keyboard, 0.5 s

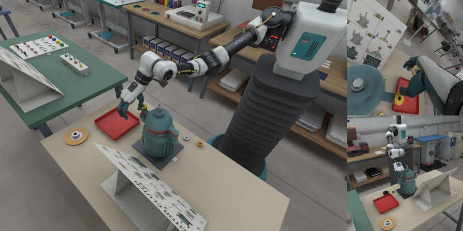R -128 546 541, -1 100 0, -76 -1 -65, 58, tips 7 15 123, 24 88 125, 6 89 125, -10 40 66, -21 39 60. Base. Camera 770, 6 71 70, 100 -8 0

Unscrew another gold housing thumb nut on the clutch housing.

> d10 w22 z14 thumb 3 -9 -1 B 0 0 0.1
